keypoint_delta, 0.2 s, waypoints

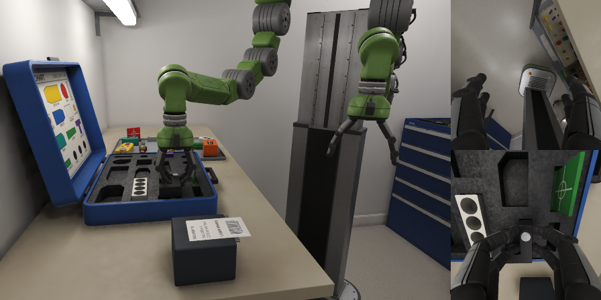R -125 294 779, 0 100 0, 97 0 23, 16, tips 18 -16 146, 18 16 146, -18 16 146, -18 -16 146. L 348 199 744, 0 100 0, -91 0 41, 126, tips 18 74 147, 18 -74 147, -18 -74 147, -18 74 147. Base. Camera 1225, 1 26 97, 100 -3 0

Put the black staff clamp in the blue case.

R500505500514499504486499497t500520490i500470485m500469484r500531484 L500500500500500500500500500 B500500500
